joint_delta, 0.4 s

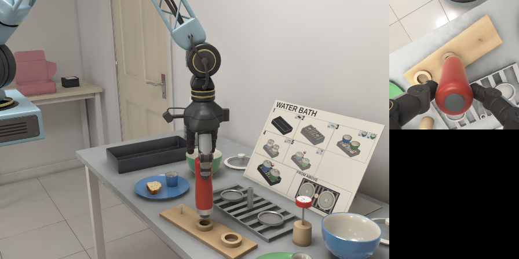R joints 44 34 8 118 -9 29 -89, 514 -345 188, 0 0 -100, 50 87 0, 40, tips 0 -33 175, 30 114 166, 0 30 178, -30 114 166. Torso joints 663. Camera -15 -1131 571, 52 81 -29, 84 -54 -2

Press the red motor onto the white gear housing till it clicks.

R418454512498512548581485t500523493i500490507m500464485r500490506
